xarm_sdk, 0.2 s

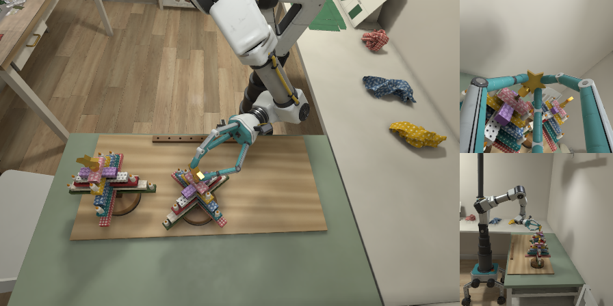R 585 -289 267, 68 -73 1, -71 -66 25, 20, tips 0 -22 199, 13 7 197, -9 9 197. Base. Camera 823 -270 740, -51 11 -85, 6 99 9
arm.set_servo_cartesian([584.8, -289.4, 266.8, 88.8, -75.3, 44.3])
arm.set_gripper_position(97)
arm.move_thumb(0.0, -22.2, 199.0)
arm.move_index(12.9, 7.2, 197.2)
arm.move_middle(-8.7, 8.6, 196.9)
base.move(0.0, 0.0, 0.0)

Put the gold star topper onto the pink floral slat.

arm.set_servo_cartesian([584.4, -289.1, 261.4, 89.4, -75.5, 43.6])
arm.set_gripper_position(77)
arm.move_thumb(-1.0, 11.8, 186.0)
arm.move_index(7.7, -12.0, 192.0)
arm.move_middle(1.2, -17.6, 187.8)
